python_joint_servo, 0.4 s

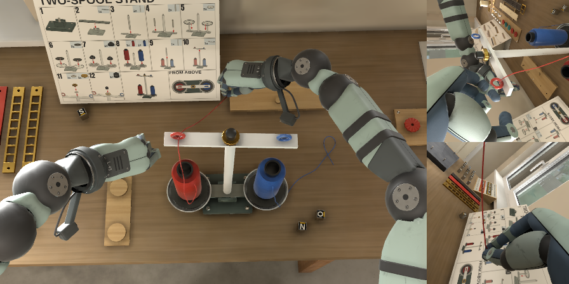R joints 111 13 44 58 -11 -44 -67, 634 7 1023, 7 30 -95, 24 92 31, 0, tips 12 36 105, 14 43 105, 5 37 59, -8 34 53. L joints 155 58 63 120 49 -24 -103, 453 170 1183, 55 8 -83, -14 99 0, 9, tips 14 -24 91, 15 -55 91, 5 -37 62, -8 -34 55. Torso joints 719. Base. Camera 191 34 1935, 35 0 -94, -1 -100 -1
right.servo_j([1.931, 0.234, 0.759, 1.005, -0.196, -0.761, -1.169])
right.gripper.move(0.000)
right.move_thumb(0.012, 0.036, 0.105)
right.move_index(0.014, 0.043, 0.105)
right.move_middle(0.005, 0.037, 0.059)
right.move_ring(-0.008, 0.034, 0.053)
left.servo_j([2.713, 1.011, 1.092, 2.098, 0.852, -0.419, -1.799])
left.gripper.move(0.009)
left.move_thumb(0.014, -0.024, 0.091)
left.move_index(0.015, -0.055, 0.091)
left.move_middle(0.005, -0.037, 0.062)
left.move_ring(-0.008, -0.034, 0.055)
torso.move(0.719)
base.move(0.000, 0.000, 0.000)

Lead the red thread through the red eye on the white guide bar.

right.servo_j([1.934, 0.233, 0.755, 1.017, -0.195, -0.738, -1.172])
right.move_thumb(0.013, 0.040, 0.103)
right.move_index(0.015, 0.039, 0.104)
right.move_middle(0.005, 0.037, 0.060)
left.move_index(0.014, -0.054, 0.091)
